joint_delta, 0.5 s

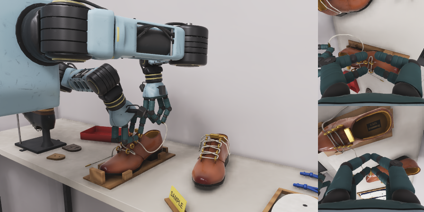R joints 85 26 -91 87 -98 89 -102, 507 -96 170, 3 -8 -100, 96 -27 5, 0, tips 19 -7 130, 19 7 130, -19 8 131, -19 -9 131. L joints 65 -5 -93 103 35 -101 107, 364 -120 145, 51 -2 -86, -86 -7 -51, 12, tips 19 14 109, 19 -14 109, -19 -14 109, -19 14 109. Torso joints 770. Base. Camera -231 -683 396, 77 61 -18, 62 -79 -2

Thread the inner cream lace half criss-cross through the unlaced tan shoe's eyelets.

R507322440505443560543501t500502500i500497499m500496498r500504498 L537579556503533534415499t500500500i500501499m500499500r500500500 B500500500
